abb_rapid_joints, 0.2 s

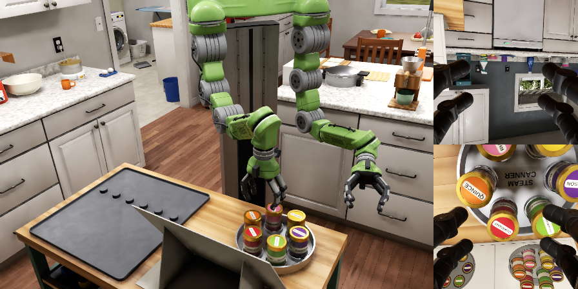R joints -9 13 49 55 111 159 76, 567 -120 194, 0 0 -100, 72 69 0, 71, tips 18 -43 147, 18 43 147, -18 44 146, -18 -43 146. L joints 16 -4 8 99 69 -61 -129, 621 191 163, 85 -41 -34, 43 90 0, 68, tips 18 42 146, 18 -42 147, -18 -42 147, -18 42 146. Torso joints 828. Base. Camera 1492 -384 883, -88 12 -46, 16 99 -5
T_ROB_R: MoveAbsJ [-9.0,12.8,48.8,55.1,110.6,158.8,75.5], vmax, fine, tool0;
T_ROB_R: g_MoveTo 70.6;
T_ROB_R: Set_thumb [18.2,-43.4,146.7];
T_ROB_R: Set_index [18.4,43.2,146.5];
T_ROB_R: Set_middle [-18.4,43.6,146.4];
T_ROB_R: Set_ring [-18.4,-43.3,146.1];
T_ROB_L: MoveAbsJ [16.2,-4.5,8.0,98.6,68.9,-61.1,-129.2], vmax, fine, tool0;
T_ROB_L: g_MoveTo 67.6;
T_ROB_L: Set_thumb [18.1,41.6,146.3];
T_ROB_L: Set_index [18.4,-42.0,146.8];
T_ROB_L: Set_middle [-18.4,-41.8,146.7];
T_ROB_L: Set_ring [-18.4,42.3,146.4];
Set_torso [828.3];
Set_base [0.0,0.0,0.0];

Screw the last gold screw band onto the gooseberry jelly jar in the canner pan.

Stop;
